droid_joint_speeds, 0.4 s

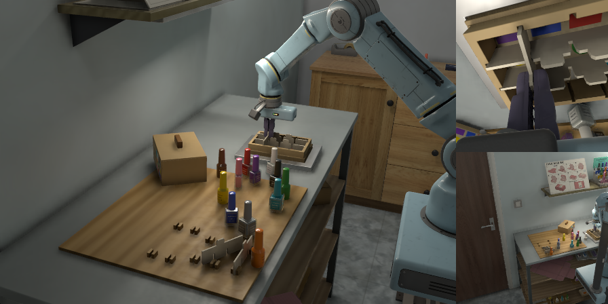R joints 17 47 -11 86 -4 56 41, 597 -237 64, 0 0 -100, -100 -3 0, 2. Torso joints 535. Base. Camera 186 1133 634, 34 -85 -41, -93 -37 2

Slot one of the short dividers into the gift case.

[0.00, 0.03, 0.01, 0.01, 0.02, -0.04, 0.01, 1.00, 0.000, 0.000, 0.000, 0.000]
